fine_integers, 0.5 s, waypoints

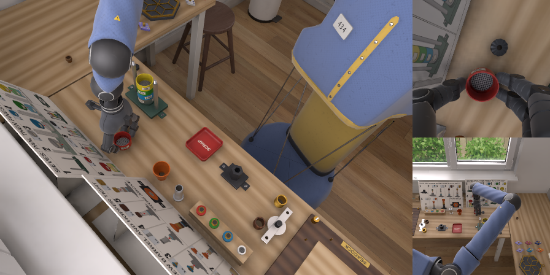R 817 -152 770, 0 0 -100, -79 -61 0, 47, tips 0 -35 176, 15 34 178, -15 35 178. Base. Camera 894 359 1621, -33 -41 -85, -87 48 11
81740,-15223,76984,28129,-13884,-17,4713,0,-3520,17638,1517,3419,17773,-1517,3469,17808,0,0,0

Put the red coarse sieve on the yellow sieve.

81702,-15198,80189,28131,-13885,-20,3213,0,-2406,17381,1517,2515,17572,-1517,2482,17614,4,4,-1
